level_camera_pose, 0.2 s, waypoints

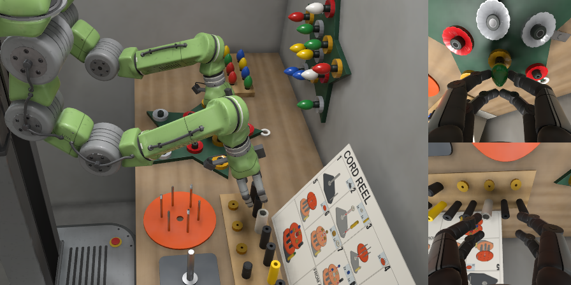R 150 907 832, 34 94 4, -12 0 99, 61, tips 18 -38 147, 18 38 147, -18 38 147, -18 -38 146. L 91 964 1120, 27 94 -21, 61 0 79, 24, tips 18 19 146, 18 -20 146, -18 -8 142, -18 7 143. Base. Camera 1879, 4 67 74, 100 -6 0
R538727458534594504488500599061t500500500i500500500m500500500r500500500 L523741530527594479561500579024t500500500i500500500m500500500r500500500 B500500500

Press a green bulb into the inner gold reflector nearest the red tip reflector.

L523741530527594479561500579009t500492497i500512496m500501499r500500499
